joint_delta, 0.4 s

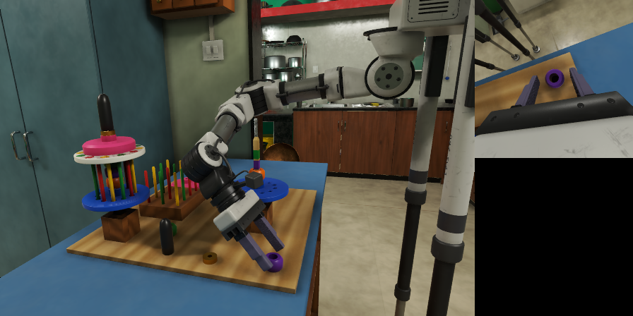R joints 8 83 -107 100 -58 72 -91, 465 347 843, -64 8 -76, 13 99 -1, 60. Torso joints 684. Base. Camera 351 862 1172, 31 -92 -25, -95 -31 -4

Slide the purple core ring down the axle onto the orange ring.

R498492491495488492495460
